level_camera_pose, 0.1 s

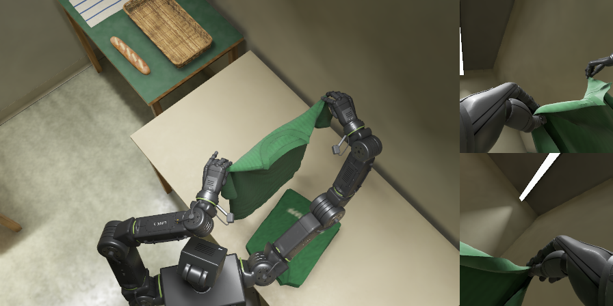R 251 1298 744, -42 47 78, -22 -88 41, 0, tips 12 36 106, 22 42 105, 3 42 107, -11 38 103, -23 40 92. L -55 1298 525, 36 60 71, -7 78 -62, 0, tips 14 -32 104, 17 -43 105, 5 -40 106, -11 -38 102, -23 -75 92. Base. Camera 2030, -4 92 40, 100 4 0
R563825436458547578478412541000t500500500i500500500m500500500r500500500l500500500 L486824381536560571493578438000t500500500i500500500m500500500r500500500l500500500 B500500500

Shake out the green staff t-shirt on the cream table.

Rt503525490i494487494m501491495r500501500l500501500 Lt500483493i499511496m499507496r500499500l501500500 B496478522
